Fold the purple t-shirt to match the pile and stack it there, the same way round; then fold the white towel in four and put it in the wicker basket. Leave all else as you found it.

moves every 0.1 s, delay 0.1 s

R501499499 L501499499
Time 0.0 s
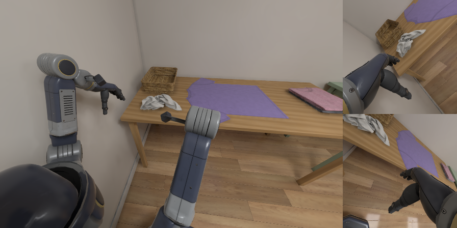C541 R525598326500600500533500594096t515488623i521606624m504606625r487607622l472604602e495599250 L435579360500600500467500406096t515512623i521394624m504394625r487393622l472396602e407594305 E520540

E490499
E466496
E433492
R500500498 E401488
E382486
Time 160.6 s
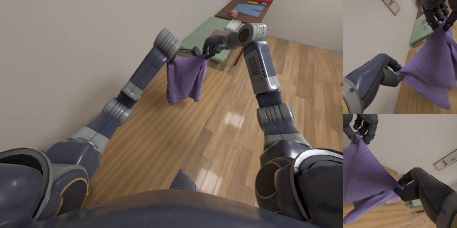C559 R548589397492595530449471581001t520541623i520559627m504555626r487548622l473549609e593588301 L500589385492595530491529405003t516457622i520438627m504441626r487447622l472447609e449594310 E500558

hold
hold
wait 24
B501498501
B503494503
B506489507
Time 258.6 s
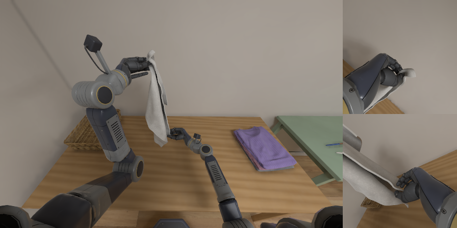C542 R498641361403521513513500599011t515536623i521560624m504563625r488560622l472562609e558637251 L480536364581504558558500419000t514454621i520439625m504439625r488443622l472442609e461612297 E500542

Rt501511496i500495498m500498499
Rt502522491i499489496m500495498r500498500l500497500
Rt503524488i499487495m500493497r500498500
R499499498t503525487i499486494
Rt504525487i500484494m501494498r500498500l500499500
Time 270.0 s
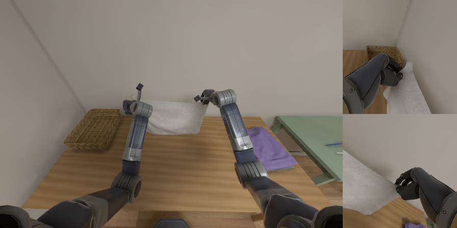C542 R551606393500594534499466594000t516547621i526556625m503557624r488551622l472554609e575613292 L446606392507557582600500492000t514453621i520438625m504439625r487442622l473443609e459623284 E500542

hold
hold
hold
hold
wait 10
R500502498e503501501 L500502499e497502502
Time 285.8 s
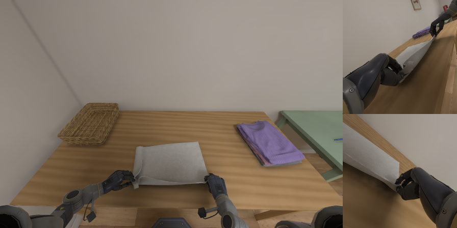C542 R552676305500593537499463593000t516547621i526556625m503557624r488551622l472554609e549614188 L446674304553582521442553439000t518454621i520438625m504441624r488444621l473443609e401612213 E500542

R501504498 L500503498505510502500
R501504498 L501503498505509502500
R500504498 L501503498505509502500
R500503498 L500503498505509502500e500504510
R500503498 L500502498504508501500
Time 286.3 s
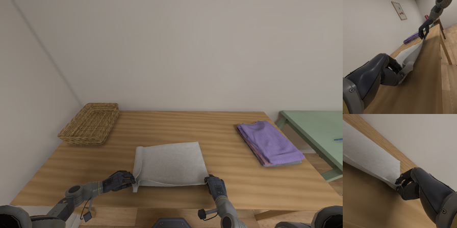C542 R552678304500593537499463593000t516547621i526556625m503557624r488551622l472554609e551614188 L446676303554582519430557456000t519454621i519438625m504441624r488444621l473443609e400613218 E500542

R501503499 L501502498503507501500
L501501499502504501500
hold
hold
hold
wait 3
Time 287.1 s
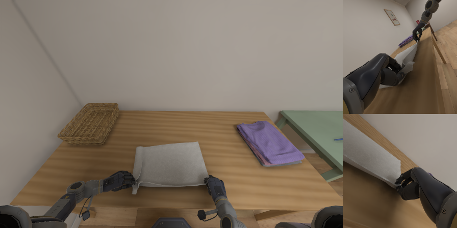C542 R552680303500593537499463593000t516547621i526556625m503557624r488551622l472554609e552614188 L446677302555582518425557466000t519454621i519438625m504442624r488444621l473443609e399614222 E500542

R501500499
hold
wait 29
R500500498499500500500 L499500499499500503500
R500501496498500500500t502518491i494486495m501494498r500502500l500501500 L498500498498500505500t500478488i501519493m501506498
R501501495497500500500t500502499i494495498m501499499r500506500l500505500 L497500498498500506500t499485493i501515495m501504499r500499500l500499500
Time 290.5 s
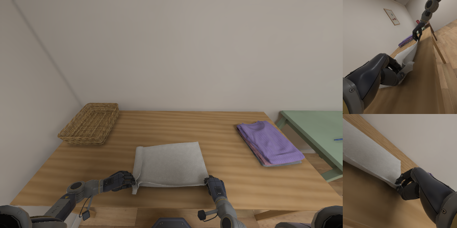C542 R552680303500593536499464593000t516547621i526556625m503557624r488551622l472554609e551614188 L446677302553583517425556466000t519454621i519438625m504442624r488444621l473443609e399614221 E500542

R501500495497500500500t499489503i496501500m501503501r500508500l500506500 L497500499498501506500t497502500i500506498m500499500r500495500l499495500
R501500495497500500500t500483503i498506500m501507500r500510500l500508500 L498500499498501507500t495514503i500499500m500496501r500492500l500494500
R501501495497500500500t501485503i498503500m501503500r500505500 L498500499497500507500t495514503r500495500l500494500
R501501495497500500500t500487501i499508500m500507500r500507500l500508500 L498499498497500506500t496518501i500494500m500493500r500493500l500492500
R501500495496500500500t500496500i500504500m500503500r500503500l500504500 L497499498498500506500t499507500i500497500m500497500r500498500l500496500
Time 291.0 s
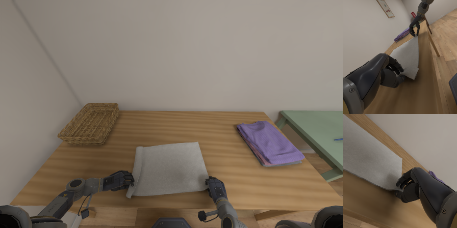C542 R552680300500595531499469595015t515532624i521561626m504563625r488562622l472563609e547613188 L444678302543589513418545464013t516465624i521438625m504438625r488438621l473437609e395610222 E500542

R500500496496500500500t500495500i500507500m500507500r500507500l501508500 L498499499498500506500t500507500i500494500m500494500r500493500l500493500
R500500496497500501500t500498500i500503500m500503500r500504500l501504500 L498499499498501506500t500502500i500496500m500497500r500496500l500496500
R501500495497500501500t500494500i500506500m500506500r500507500l500507500 L498499499498501506500t500506500i500493500m500494500r500493500l500493500
R501500495497500500500t500497500i500503500m500502500r500503500l500503500 L497499498497500506500t500503500i500497500m500497500r500497500l500497500
R501500495497500500500t500493500i500507500m500506500r500506500l500506500 L498498498497500506500t500506500i500494500m500494500r500494500l500494500e495494501
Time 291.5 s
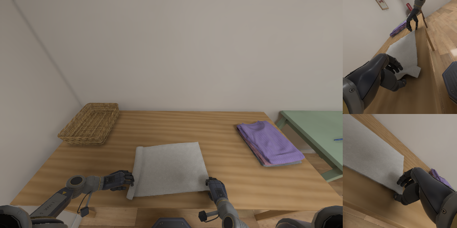C542 R553680298500597525500475597031t515524625i521569626m504570625r487570622l473572609e543613188 L442678301533594509413534463032t515476624i521430625m504430625r488430621l472427610e391605223 E500542

R501500495497500500500t500497500i500503500m500503500r500503500l500503500 L497499498498500506500t500503500i500497500m500497500r500497500l500497500
R501500494497500500500t500494500i500505500m500506500r500505500l500505500 L495500497499501504500t500506500i500494500m500494500r500494500l500494500
R500500493t500497500i500502500m500503500l500503500e494496498 L492500496499503503500t500503500i500497500m500497500r500497500l500497500e498497500
R500500493498500500500t500495500i500504500m500504500r500504500l500504500 L491501495500503503500t501505500i500495500m500495500r500495500l500495500e501500498
R501500492 L491501495500503503500i500497500l500497500e502501496
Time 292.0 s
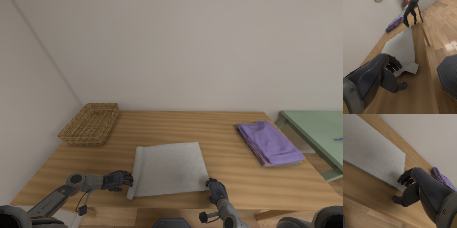C542 R552680295500598520499480598045t515517625i521577626m504577625r487577622l472579609e540611187 L438678300524597505410524464046t514483624i521423625m504423625r488422621l472420610e388602223 E500542

R501500492498500500500t500496500i500504500m500504500r500504500l500504500 L491501495500503503500t500505500i500495500m500495500r500495500l500496500e502502497
R501500492i500503500 L492501495500503503500i500497500m500497500r500497500e502502497
R501500493498500500500t501497500i500504500m500503500r500503500l500503500 L492500495500502503500t500505500i500496500m500496500r500496500l501497500e502501496
R501499493t501497500i500503500m500503500r500503500l500503500 L491499496500502502500i500497500m500497500r500497500l500497500e502501496
R503496495498500500500t500497500i500503500m500503500r500503500 L491496496500503502500t500505500i500496500m500495500r500496500l501498500e502500496
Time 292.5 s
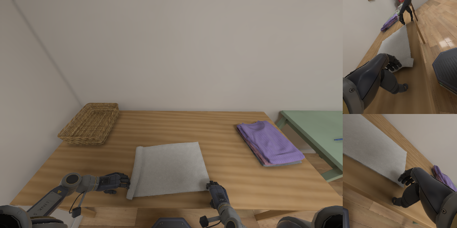C542 R552680291500599516499484599055t515512625i521582626m504582625r487582622l472585609e539609186 L433678297519598504407519468058t515490624i521417625m504417625r488416621l472414610e390603221 E500542

R506492498t500496500i500503500m500504500r500504500l500503500 L491493495500503503500i500497500r500497500l500497499e501499495
R508488501498500501500i500503500 L492490495500502503500t500504500i500496500m500496500r500495500l500496499e503500493
R508486503t500496500i500504500m500503500r500503500l500503499 L492488495499502503500t500504500i500496500m500497500l500496498e505503493
R510485505498500500500m500502500r500502500 L494486497500503503500t500504500i500496500m500496500r500496500l500495498e506504494
R510484505t500497500i500503500m500503500r500503500l500503499 L498485498500503503500t500504500i500496500m500496500r500497500l500496499e506505495
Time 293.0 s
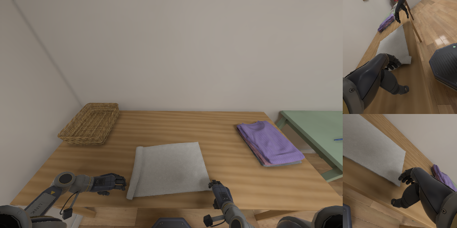C542 R555675290500599513499487599065t515507625i521587626m504587625r487587622l472589609e538609186 L428675295515599503405515473070t515496624i521411626m504411625r487410621l473409609e391603218 E500542

R511482505498500500500 L500485499500503503500t500504500i500496500m500496500r500496500e506506496
R511482505498500500500t500497500i500503500m500504500r500504500l500505498 L501484499500503503500t500504500i500496500m500496500r500496500l500497499e505506498
R512481506t500497500 L501483500500502503500t500504500i500496500m500496500r500496500l500496498e501501499
R512481505498500500500 L501484500500502502500e501501500
R507488503 L501490499e502502500
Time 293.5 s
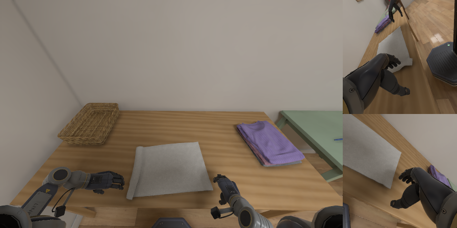C542 R561666293500599510499490599074t515503625i521591626m504592625r487592622l473592608e538613189 L427666294509600502403510478083t515502624i521404626m504404625r487404621l473404607e394605216 E500542

Ll499498499
hold
hold
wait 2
R502500500 L501499500
hold
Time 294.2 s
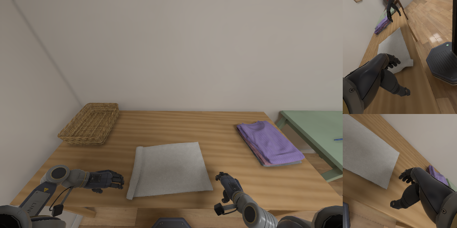C542 R562663294500600509499491600075t515502625i521592626m504592625r487593622l473591608e538615191 L427664294509600502403509479086t515504624i521403626m504403625r487403621l473405607e394606216 E500542

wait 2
L502500500
L504500502501500500500
L507500504503499498500
L512500508506497496500e505504496
L516499512509496495500e505504496
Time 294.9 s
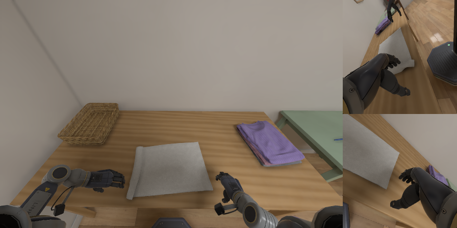C542 R563663294500600509499491600075t515502625i521592626m504592625r487593622l473591608e538615191 L428664295510599504403511479086t515504624i521403626m504403625r487403621l473405607e395607216 E500542

L519498516511495494500e508506495
L522496520513493492500e511508495
R501501500 L524494524515492491500e513510494
L524491527516490491500e514511494
L523488530517487491500e516512493
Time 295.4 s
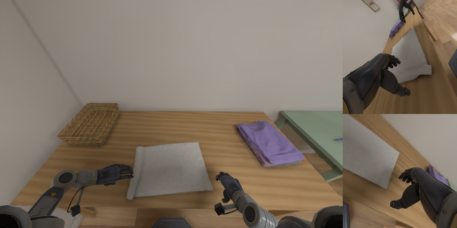C542 R563663294500600509499491600075t515502625i521592626m504592625r487593622l473591608e538615192 L439662306521594527408529472086t515504624i521403626m504403625r487403621l473405607e400610213 E500542

L520485533518484491500e519513493
L516482535518481491500e521514494
L510480535516479491500e522514495
L505480534515477492500e523515497
L499480533513475493500e524515498
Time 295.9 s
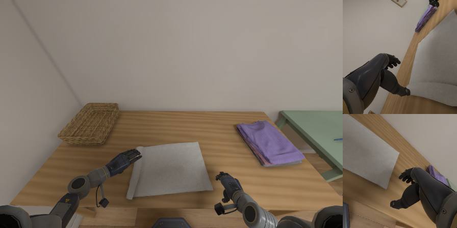C542 R563663294500600509499491600075t515502625i521592626m504592625r487593622l473591608e538615192 L448653326521576561427554459086t515504624i521403626m504403625r487403621l473405607e409617211 E500542

L493482530510473494500e526515500
L489485525507472494500e527514501
L486489520503472494500e526514503
L484495515499473495500e526514506
L485499511496474496500e525513508
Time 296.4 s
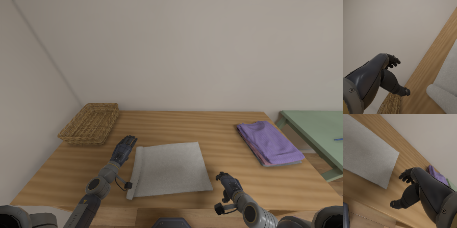C542 R563663294500600509499491600075t515502625i521592626m504592625r487593622l473591608e538615192 L443644342493564576461568439086t515504624i521403626m504403625r487403621l473405607e422625211 E500542

L488505505492476495500e524512510
L491507500489479495500e522511511
L496510496486482495500e520510513
L501512493484485495500e519509515
L506512491483489495500e517508515
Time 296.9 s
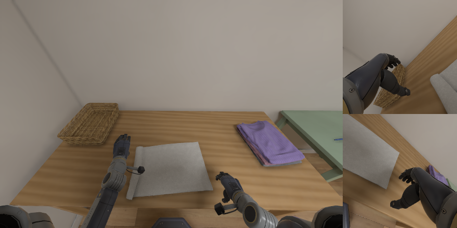C542 R563663294500600509499491600075t515502625i521592626m504592625r487593622l473591608e538615191 L436647343471577556497558419086t515504624i521403626m504403625r487403621l473405607e435631217 E500542

L510511489483492495500e515507515
L513509488483495496500e513506516
L514507487484497496500e511505516
L515505487485499496500e510504515
L515504487486501496500e509503514
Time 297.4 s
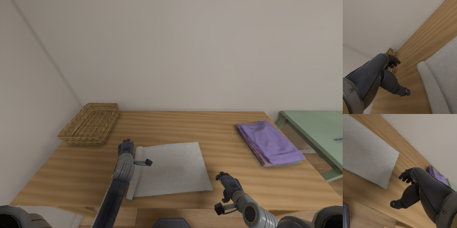C542 R563663294500600509499491600075t515502625i521592626m504592625r487593622l473591608e538615191 L442654336472593525513530406086t515504624i521403626m504403625r487403621l473405607e443635225 E500542

L514502488487502497500
L513500489489502497500
L511499491491502498500
L509499492493502498500
L506500494495502499500
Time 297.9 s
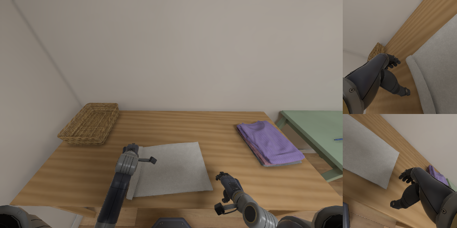C542 R563663294500600509499491600075t515502625i521592626m504592625r487593622l473591608e538615191 L449655330478597505512507401086t515504624i521403626m504403625r487403621l473405607e446636231 E500542

L504499496497502499500
hold
hold
hold
hold
hold
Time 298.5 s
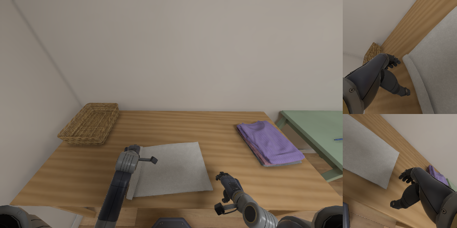C542 R563663294500600509499491600075t515502625i521592626m504592625r487593622l473591608e538615191 L451655328479598500509502400086t515504624i521403626m504403625r487403621l473405607e446637233 E500542

L499500499
hold
hold
R497497507 L500502499
R495494516500499500500i500501500r500499500l499502499 L500504499
R494494522t500505500i500498500m500498500 L500506500
